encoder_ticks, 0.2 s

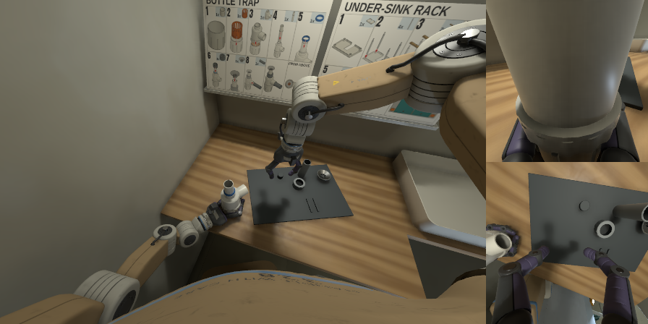R joints 104 17 -123 92 -60 12 -109, 418 -193 146, 1 0 -100, 6 -100 0, 56, tips 0 -37 146, 0 35 147. L joints 13 -1 -20 43 -45 24 69, 399 -37 26, 50 -86 -7, -86 -50 0, 1, tips 0 14 140, 0 -4 140. Torso joints 574. Base. Camera 94 -9 638, 63 -8 -77, -12 -99 0
3235,2239,646,3089,1361,2183,805,56,0,-37,146,0,35,147,2201,2038,1822,2540,1536,2322,2835,1,0,14,140,0,-4,140,574,0,0,2048

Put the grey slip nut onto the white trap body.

3188,2293,605,3043,1399,2163,750,58,0,-38,146,0,37,147,2200,2038,1822,2542,1536,2320,2835,0,0,-6,129,0,10,135,574,0,0,2048
